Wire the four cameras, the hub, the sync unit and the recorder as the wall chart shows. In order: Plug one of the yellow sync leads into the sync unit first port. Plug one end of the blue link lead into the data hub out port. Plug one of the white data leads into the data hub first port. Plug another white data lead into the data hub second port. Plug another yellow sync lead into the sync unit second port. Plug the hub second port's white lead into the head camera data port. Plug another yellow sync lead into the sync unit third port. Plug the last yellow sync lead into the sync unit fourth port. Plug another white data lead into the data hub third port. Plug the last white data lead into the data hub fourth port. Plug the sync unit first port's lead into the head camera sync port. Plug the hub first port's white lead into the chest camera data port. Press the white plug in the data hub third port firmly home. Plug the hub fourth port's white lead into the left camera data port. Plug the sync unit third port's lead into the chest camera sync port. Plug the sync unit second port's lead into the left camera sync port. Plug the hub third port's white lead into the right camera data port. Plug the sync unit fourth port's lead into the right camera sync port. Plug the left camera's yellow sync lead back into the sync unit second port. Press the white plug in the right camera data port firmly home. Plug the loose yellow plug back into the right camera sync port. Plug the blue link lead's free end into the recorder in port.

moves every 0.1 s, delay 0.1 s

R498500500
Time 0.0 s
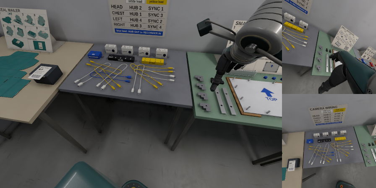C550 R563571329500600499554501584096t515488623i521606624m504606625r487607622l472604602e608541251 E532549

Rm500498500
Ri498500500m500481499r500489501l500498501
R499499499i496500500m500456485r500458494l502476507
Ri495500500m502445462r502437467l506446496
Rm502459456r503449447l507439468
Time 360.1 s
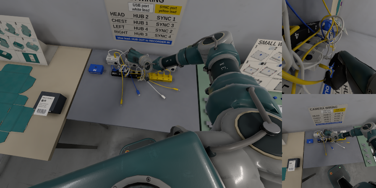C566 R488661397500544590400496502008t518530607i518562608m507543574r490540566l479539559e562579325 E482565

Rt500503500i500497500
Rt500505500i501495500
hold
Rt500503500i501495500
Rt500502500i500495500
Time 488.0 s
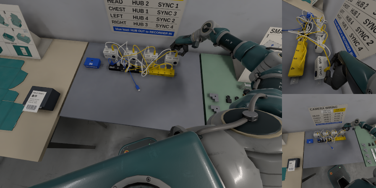C566 R554649385494600492421500561012t517528606i517566608m506544570r490540564l479540556e598576301 E482565

R500494499t500498500i500502500m500500504r500500502l500500502
R501493500i500499500
R502492502t500501500
R502492503l500500501
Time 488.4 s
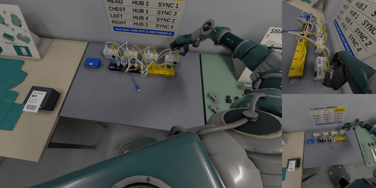C566 R554648386494600492421500561015t517526607i517568608m506543574r490540566l478540558e598576301 E482565

R502489503
R502486503
R502479502
R502474499l501499501
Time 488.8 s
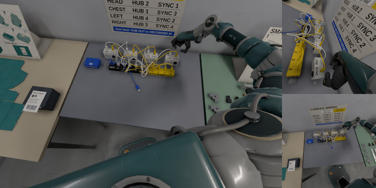C566 R556642388494600492421500561015t517526607i517568608m506543574r490540566l478540559e598574302 E482565

R502469495500499500500
R500466491500498500500
R498464483499496500500
R494465476499495500500
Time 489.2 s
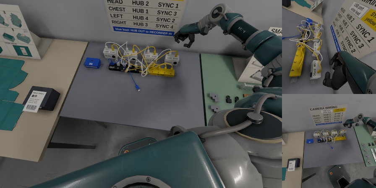C566 R556629384494599492419500559014t517526607i517568608m506543574r490540566l479539559e603568299 E482565

R487472467498493501500
R480479460497491502500
R475485454495489503500
R471488451494488503500
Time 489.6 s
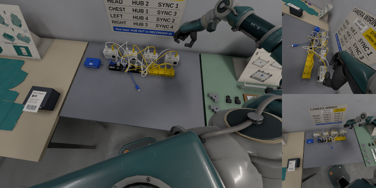C566 R550620372494599488414500551014t517526607i517568608m506543574r490540566l479539559e607563294 E482565

R469490450494488503500
R469491450494488502500
R470491449494488502500
R469491449494488502500
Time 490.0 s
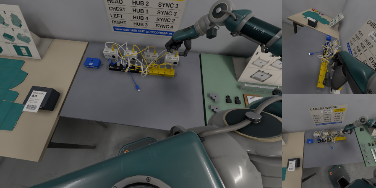C566 R537615349493597478406501533014t517526607i517568608m506543574r490540566l479539559e611558289 E482565

R469490450494488502500
R469490451494489502500
R473491455494490502500
R477493461495491501500
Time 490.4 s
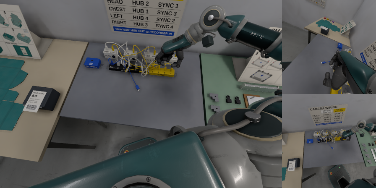C566 R525611329495595470402500518014t517526607i517568608m506543574r490540566l479539559e612558288 E482565

R483495473496493501500
R489496483498496500500
R495498492
hold
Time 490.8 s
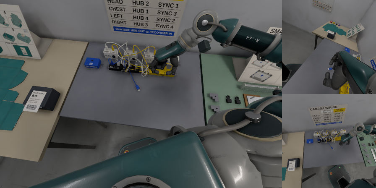C566 R520610321497594466401501511014t517526607i517568608m506543574r490540566l479539559e611559289 E482565

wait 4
R499500499
hold
hold
R498500499
R497499499500499502500
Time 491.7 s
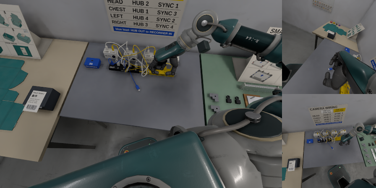C566 R520610321497594466401501512014t517526607i517568608m506543574r490540566l479539559e611559289 E482565

R493497498499499504500
R489496498499498506500
R485494498500498508500e499498503
R481492498500498511500
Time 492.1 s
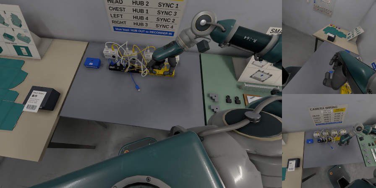C566 R517609321491593465401494509014t517526607i517568608m506543574r490540566l479539559e610560290 E482565

R478490499500498514500
R475489499500498516500
R472486501500498518500e495506507
R469484503500499519500e494505509
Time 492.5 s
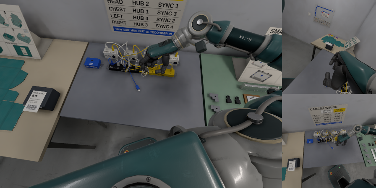C566 R505604322471589465404471506014t517526607i517568608m506543574r490540566l479539559e608562293 E482565

R468482506501501520500e493504510
R467481509501504521500e492506510
R467480513501506521500e491507511
R467481517501508520500e490507512
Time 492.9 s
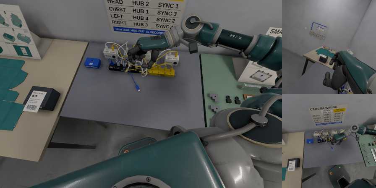C566 R491596326445577468417445510014t517526607i517568608m506543574r490540566l479539559e605564298 E482565

R468482522501510519500e489507513
R470486526501513516500e488507513
R471490529501515513500e487506514
R473496531500517510500e486506514
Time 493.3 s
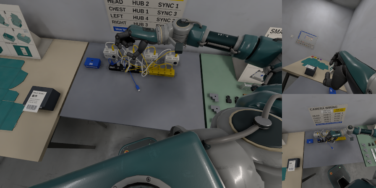C566 R478589338425563480434428521014t517526607i517568608m506543574r490540566l479539559e599567304 E482565

R475503533499518506500e485507514
R477512533498518501500e484505515
R479520531498517496500e483505515
R481528528497516491500e481503516
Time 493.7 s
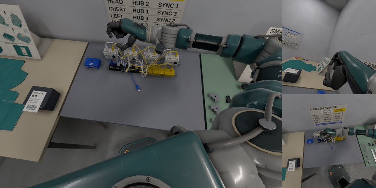C566 R470593350420560495443426536014t517526607i517568608m506543574r490540566l479539559e594568309 E482565

R483535522496514487500e482502515
R487541515496511483500
R492542509497507479500e483497514
R500537506499503476500e485491513
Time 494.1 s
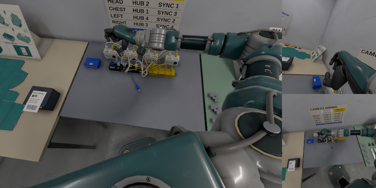C566 R465611360437577505435444551014t517526607i517568608m506543574r490540566l479539559e585569317 E482565

R507529502501499475500e489485511
R512524497502495474500e491482510
R514521492501491475500e492482509
R516517486499487476500e493480508
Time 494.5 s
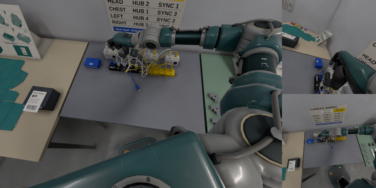C566 R470623360467594503416470546014t517526607i517568608m506543574r490540566l479539559e581563321 E482565

R517513481497483478500
R517509475495481480500e492481507
R516507470492480483500e492485506
R516503466490480486500e493486505
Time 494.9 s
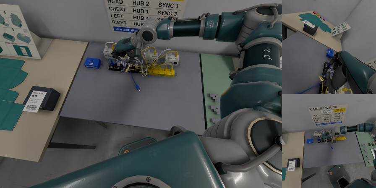C566 R479628350496600491403498523014t517526607i517568608m506543574r490540566l479539559e578555323 E482565

R515500464488479489500e492488505
R514496465487480492500e494489504
R512492467487480495500e494489504
R511490469488481497500e495492503
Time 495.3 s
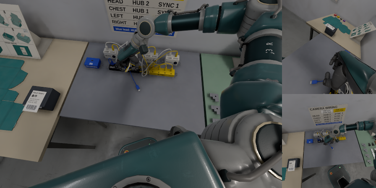C566 R486626336512596475401511494014t517526607i517568608m506543574r490540566l479539559e576549325 E482565

R510487472488483498500
R508487474489485500500
R507487478490486501500
R506487481491488502500
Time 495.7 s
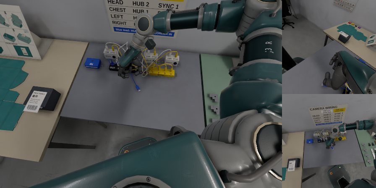C566 R490621325519592465405508470014t517526607i517568608m506543574r490540566l479539559e575550325 E482565

R504488485492490502500
R503490487493492502500
R502492490495494502500
R501494493496496501500
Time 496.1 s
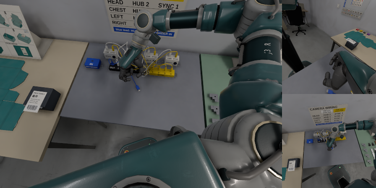C566 R492617320521589458409501458014t517526607i517568608m506543574r490540566l479539559e575552325 E482565

R501496496498498501500
hold
Re490471504
R499500498
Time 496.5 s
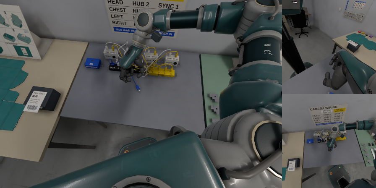C566 R492616319520588457410500457014t517526607i517568608m506543574r490540566l479539559e575552325 E482565

Re489471505
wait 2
R499504501t500501500
R499509504t500503499i500497499r500500499
R499518510t500502500i500498500r499500500
R498527515t500503499i500497499r500500499
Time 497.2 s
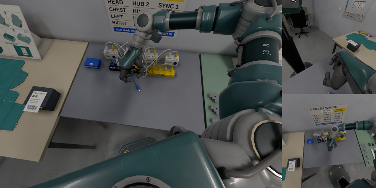C566 R492619320521588457410500456012t517528606i517566607m506543574r490540566l479539559e574554326 E482565

R498536520t500500501i500500501r500501500
R498541522t500501499i500498499e481520506
R498543523t500499500i500500501e478520506
R498542522e477522505
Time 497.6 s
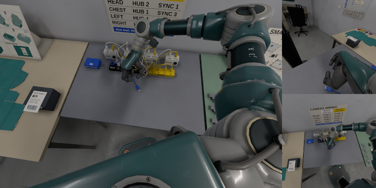C566 R491634329521588457410500456010t517529606i518565607m506543574r490541566l479539560e566562328 E482565

R498539519e478524503
R499535517r500499500e479522502
R499531514e479518502
R499529512e481517500
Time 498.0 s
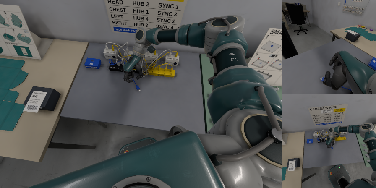C566 R491650337521588457410500456011t517528606i518565608m506543574r490540566l479539560e558571329 E482565

R498525509
R499520507
R499513505
R499507503
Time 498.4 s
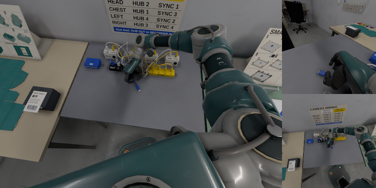C566 R491659341521588457410500456011t517528606i518565608m506543574r490540566l479539560e552577329 E482565

R499503500
hold
hold
hold
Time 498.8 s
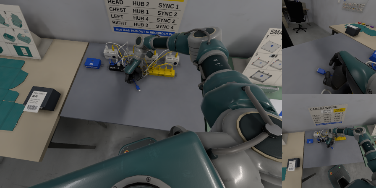C566 R491661342521588457410500456011t517528606i518565608m506543574r490540566l479539560e551577329 E482565

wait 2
R502503497501500500500
R504507495502501501500
R506512491503501501500
R506515490504501502500
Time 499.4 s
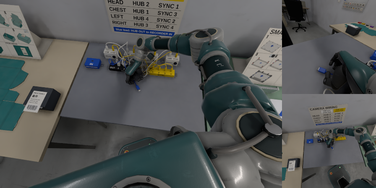C566 R492663341520589459410500457011t517528606i518565608m506543574r490540566l479539560e553578328 E482565

R505515492
R502513495
R500510497
R499508498
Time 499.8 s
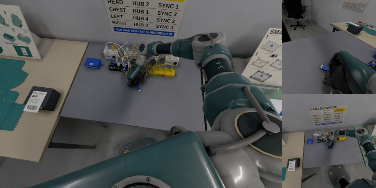C566 R493669339518590461410500457011t517528606i518565608m506543574r490540566l479539560e555580327 E482565

R499505499
R499503499
hold
R500501499
Rt500502501i500497500
